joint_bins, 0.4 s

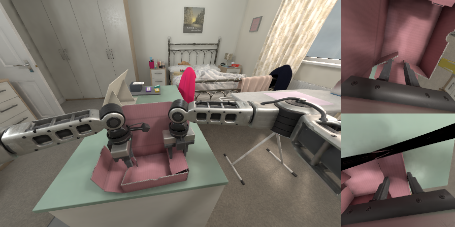R joints 86 29 -93 100 85 -86 69, 430 -85 67, 1 -1 -100, 4 -100 1, 47. L joints 81 35 -86 105 81 -87 -17, 428 105 72, 4 -4 -100, -100 -6 -4, 32. Torso joints 364. Base. Head -8 32. Camera 127 -12 459, 84 -12 -53, -14 -99 0

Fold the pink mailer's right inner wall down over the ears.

125 119 116 121 117 120 132 72 128 128 128 128 128 128 128 75 128 128 128 128 128 128
